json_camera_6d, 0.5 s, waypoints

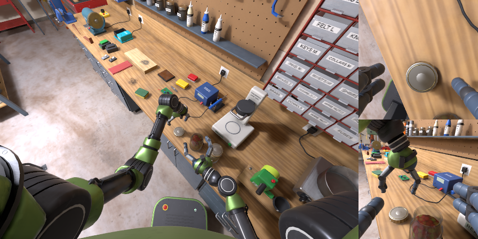R 85 115 723, -16 -77 61, 97 -25 -5, 93, tips 0 -55 145, 12 54 146, -12 54 146. L -11 9 908, -12 48 87, 96 -16 23, 89, tips 0 54 146, 12 -52 147, -12 -52 147. Camera 866, 0 -55 -84
{"right": {"position": [0.085, 0.115, 0.723], "rotation": [-0.191, -0.583, -0.790, 0.968, -0.247, -0.052], "gripper": 0.093, "thumb": [0.000, -0.055, 0.145], "index": [0.012, 0.054, 0.146], "middle": [-0.012, 0.054, 0.146]}, "left": {"position": [-0.011, 0.009, 0.908], "rotation": [-0.248, -0.864, 0.439, 0.961, -0.161, 0.226], "gripper": 0.089, "thumb": [0.000, 0.054, 0.146], "index": [0.012, -0.052, 0.147], "middle": [-0.012, -0.052, 0.147]}}

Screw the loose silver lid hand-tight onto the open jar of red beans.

{"right": {"position": [0.083, 0.165, 0.766], "rotation": [-0.023, -0.712, -0.702, 0.996, -0.080, 0.049], "gripper": 0.093, "thumb": [0.000, -0.055, 0.145], "index": [0.012, 0.055, 0.146], "middle": [-0.012, 0.055, 0.146]}, "left": {"position": [0.010, 0.030, 0.895], "rotation": [-0.477, -0.735, 0.482, 0.879, -0.392, 0.272], "gripper": 0.089, "thumb": [0.000, 0.054, 0.146], "index": [0.012, -0.053, 0.147], "middle": [-0.012, -0.053, 0.147]}}
